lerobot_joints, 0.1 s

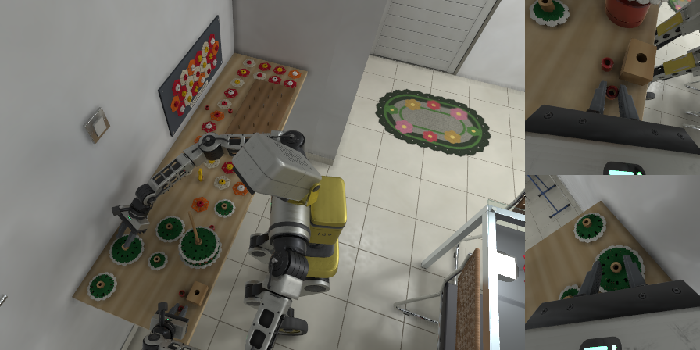R joints 83 4 -99 51 -85 33 -6, 645 81 79, 45 55 -71, 77 -64 0, 40. L joints 40 67 -54 85 119 -78 84, 396 293 18, -12 -70 -71, -98 17 -1, 22. Torso joints 354. Base. Camera 127 577 1288, 2 -57 -82, -100 -7 3
{"right_j1.pos": 82.8, "right_j2.pos": 4.4, "right_j3.pos": -99.3, "right_j4.pos": 51.1, "right_j5.pos": -85.1, "right_j6.pos": 33.0, "right_j7.pos": -5.9, "right_grip.pos": 36, "left_j1.pos": 40.3, "left_j2.pos": 66.6, "left_j3.pos": -54.2, "left_j4.pos": 85.2, "left_j5.pos": 119.0, "left_j6.pos": -78.0, "left_j7.pos": 84.0, "left_grip.pos": 20, "t1.pos": 353.7, "forward.pos": 0.0, "left.pos": 0.0, "turn_left.pos": 0.0}

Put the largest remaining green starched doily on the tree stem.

{"right_j1.pos": 82.8, "right_j2.pos": 4.4, "right_j3.pos": -99.3, "right_j4.pos": 51.0, "right_j5.pos": -85.1, "right_j6.pos": 33.0, "right_j7.pos": -5.9, "right_grip.pos": 36, "left_j1.pos": 40.3, "left_j2.pos": 66.6, "left_j3.pos": -54.2, "left_j4.pos": 85.2, "left_j5.pos": 119.1, "left_j6.pos": -78.0, "left_j7.pos": 84.0, "left_grip.pos": 16, "t1.pos": 353.6, "forward.pos": 0.0, "left.pos": 0.0, "turn_left.pos": 0.0}
